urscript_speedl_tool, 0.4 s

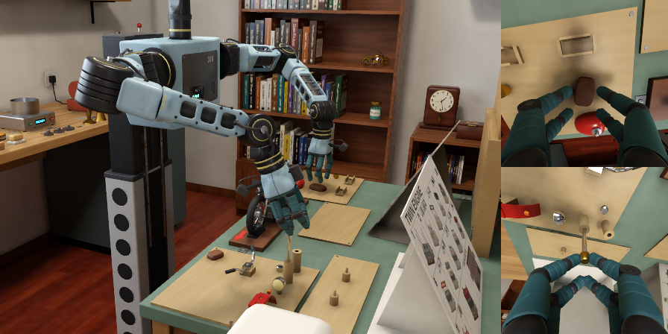R 108 426 975, 42 90 -7, 16 0 99, 7, tips 18 -11 130, 19 12 131, -19 5 130, -19 -5 130. L 240 515 1590, 0 100 0, -53 0 -85, 32, tips 19 24 131, 19 -24 131, -19 -25 131, -19 25 131. Base. Camera 1370, 1 29 96, 100 -2 0

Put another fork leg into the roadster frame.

speedl(in_tool([-0.020, 0.048, -0.075, 0.05, 0.02, -0.03]), a=5) # right
rq_move(255) # right
set_thumb([0.000, 0.000, 0.000]) # right
set_index([0.000, 0.000, 0.000]) # right
set_middle([0.000, 0.000, 0.000]) # right
set_ring([0.000, 0.000, 0.000]) # right
speedl(in_tool([0.000, 0.000, 0.000, 0.00, 0.00, 0.00]), a=5) # left
rq_move(180) # left
set_thumb([0.000, 0.000, 0.000]) # left
set_index([0.000, 0.000, 0.000]) # left
set_middle([0.000, 0.000, 0.000]) # left
set_ring([0.000, 0.000, 0.000]) # left
set_base([0.000, 0.000, 0.000])
